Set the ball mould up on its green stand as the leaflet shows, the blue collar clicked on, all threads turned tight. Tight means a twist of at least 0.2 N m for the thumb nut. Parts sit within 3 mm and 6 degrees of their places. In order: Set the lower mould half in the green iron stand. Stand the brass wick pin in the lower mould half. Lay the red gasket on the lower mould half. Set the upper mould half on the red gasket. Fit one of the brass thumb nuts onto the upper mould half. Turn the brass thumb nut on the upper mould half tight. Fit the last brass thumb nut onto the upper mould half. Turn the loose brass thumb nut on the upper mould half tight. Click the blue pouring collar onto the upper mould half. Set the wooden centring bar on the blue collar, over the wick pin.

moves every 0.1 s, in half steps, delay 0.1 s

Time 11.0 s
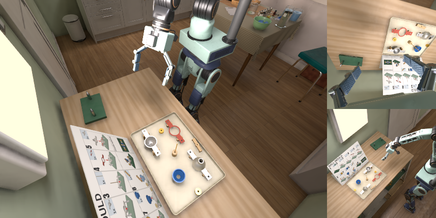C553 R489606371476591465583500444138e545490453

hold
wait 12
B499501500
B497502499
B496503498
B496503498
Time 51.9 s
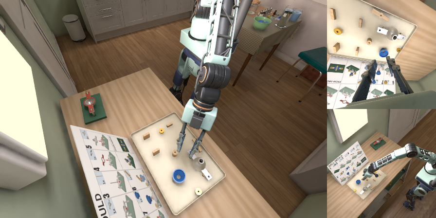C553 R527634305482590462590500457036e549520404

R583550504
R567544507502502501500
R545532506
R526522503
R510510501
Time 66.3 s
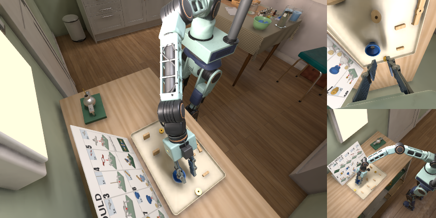C553 R529651285526587459585499552036e514557398

R537518465
R522514480498498499500
R508506491
hold
hold
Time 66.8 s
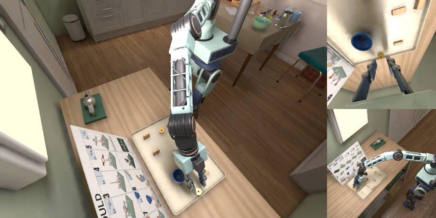C553 R536655279528587459584499555036e523568391

hold
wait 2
R501512498
R504526495
R506538492
R506538490499502502500
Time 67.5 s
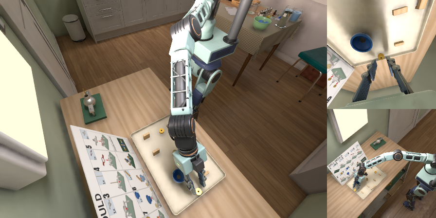C553 R537658278528587459584499555036e524570391

R506532490
R505522491
hold
hold
R498498499
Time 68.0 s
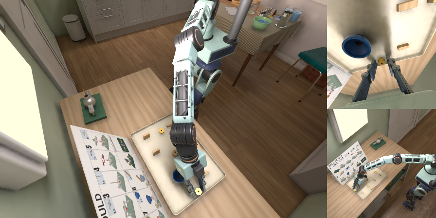C553 R538665276527587458584500554036e528578389

hold
hold
R500500500500500500464
hold
hold
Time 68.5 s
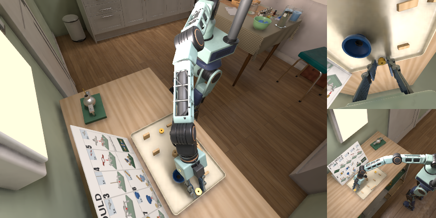C553 R538664276527587458584500554033e528578389

hold
hold
hold
hold
hold
R500484500
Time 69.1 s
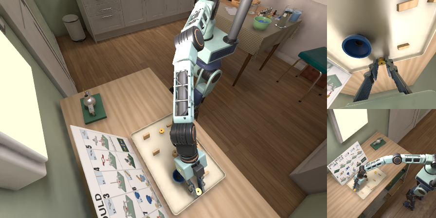C553 R538665276527587458584500554025e528578389

R497464500
R484436510500504500500
R471422523501510498500
R448422537501520498500e448400540
R433434549501528498500e448400550
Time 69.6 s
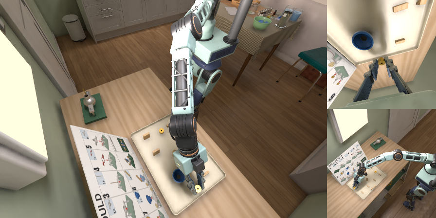C553 R535653278525587457586500551025e523565392

R425450555500532500500
R421462557502536501500
R420472558503536500500
R417476559503536500500
R416480560500536500500
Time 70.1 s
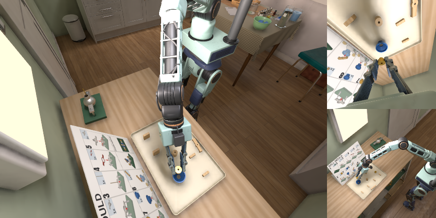C553 R515640293511586451598500522025e513540405

R416484560500538500500
R416488560503538500500
R415490562503536500500
R413492560502536501500
R415494562502536501500
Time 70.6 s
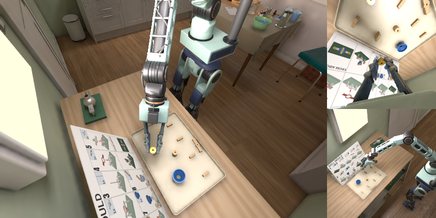C553 R492636309494587450599500487025e514526415

R416494560502538501500
R416496560502538501500
R416498560502536501500
R415498562502536501500
R413500563500538500500
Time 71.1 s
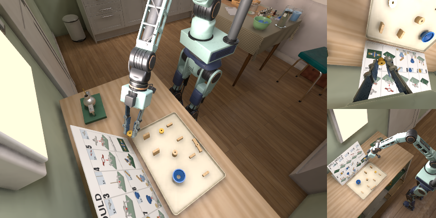C553 R469634326477587456589500454025e516520418

R415500562500538500500
R415502562502536501500
R416502560502536501500
R415504562502538501500
R415504562502538501500
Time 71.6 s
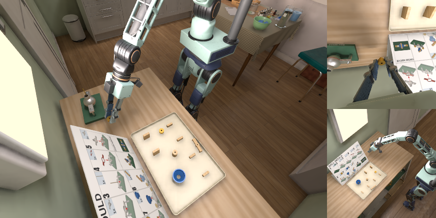C553 R446635343464587466568500427025e516520419

R416508563502534501500
R416508563502530501500
R421508557499522502500
R433510549499512502500
R453512534500506500500
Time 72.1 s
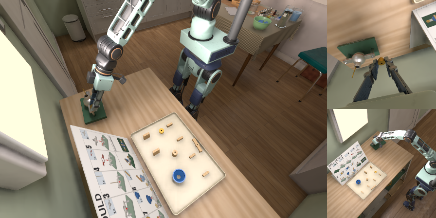C553 R423636360455587479544501410025e511525418

R473514519
R488518508
R497520503
R500512500
hold
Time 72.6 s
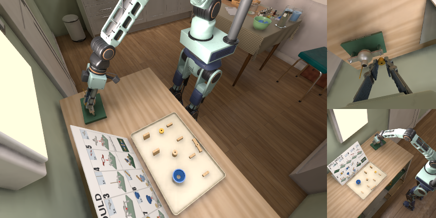C553 R416641365455587480542501409025e506529419

hold
R500500500
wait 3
R500508500
R500516500
R500520500
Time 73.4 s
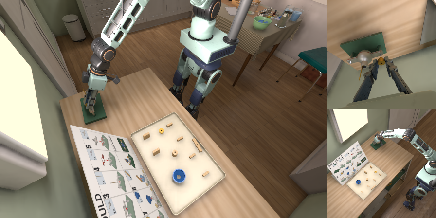C553 R416642365455587480542501409025e506529419

R500518500
R500514500
R500510500498500499500
R500506500
hold
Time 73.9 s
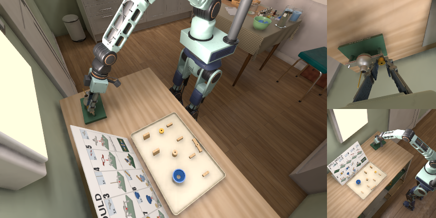C553 R416646365455587480542500409025e504532418

R500502500500500500500
hold
hold
R500502500500500500510
R500502500500500500509
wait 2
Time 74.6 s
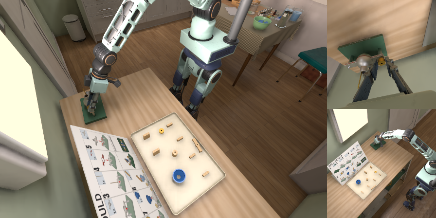C553 R416647365455587479542500409032e504532418

R498500499
hold
hold
hold
R500500500505500491500
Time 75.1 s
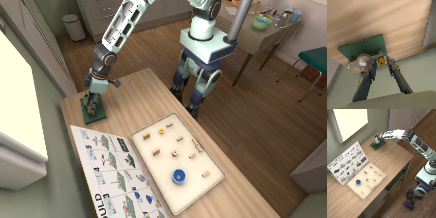C553 R416647365455587479542500409034e504532418

R498500499508500481500
R494502498510500472500
R494500498513500466500
R494500498514498465500
R494500498514498467500
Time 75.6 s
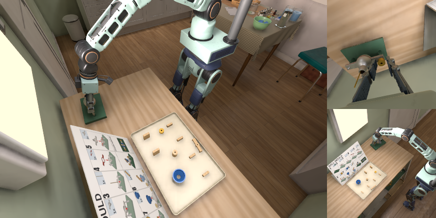C553 R415646364475596488541499409034e496540421

R496500499512500473500
R498500499508500481500
R499500502503500490500
hold
R500498500
